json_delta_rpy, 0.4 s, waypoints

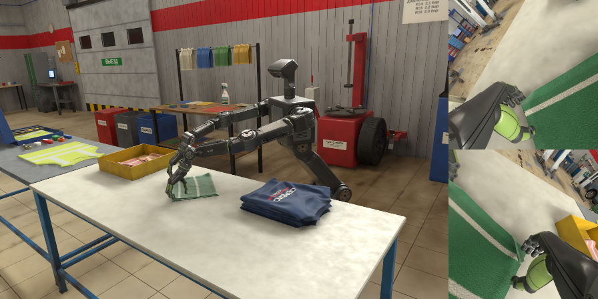R 685 -105 39, -13 -1 -99, 99 3 -13, 57, tips 15 11 124, 21 82 125, 4 83 125, -13 82 122, -28 84 110. L 716 158 35, -14 1 -99, -99 3 14, 56, tips 15 -12 125, 21 -82 126, 4 -82 126, -13 -82 122, -27 -84 109. Base. Camera 832 1743 729, -22 -93 -29, -97 25 -6

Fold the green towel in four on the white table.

{"right": {"position": {"x": 0.5, "y": 0.5, "z": 4.2}, "grip": 0.57, "thumb": {"thumb_x": 0.0, "thumb_y": 1.0, "thumb_z": 0.0}, "index": {"index_x": -0.2, "index_y": 0.0, "index_z": -0.1}, "middle": {"middle_x": 0.0, "middle_y": -0.2, "middle_z": 0.1}, "ring": {"ring_x": -0.1, "ring_y": 0.4, "ring_z": 0.0}, "little": {"little_x": 0.0, "little_y": 0.3, "little_z": -0.1}}, "left": {"position": {"x": -0.3, "y": -0.5, "z": 3.7}, "rotation": {"roll": 0.0, "pitch": -0.4, "yaw": 0.0}, "grip": 0.57, "thumb": {"thumb_x": 0.3, "thumb_y": 0.1, "thumb_z": 0.2}, "index": {"index_x": 0.0, "index_y": 1.0, "index_z": 0.0}, "middle": {"middle_x": 0.0, "middle_y": 0.1, "middle_z": 0.1}, "ring": {"ring_x": 0.0, "ring_y": -0.4, "ring_z": 0.0}, "little": {"little_x": 0.5, "little_y": -0.3, "little_z": 0.4}}}
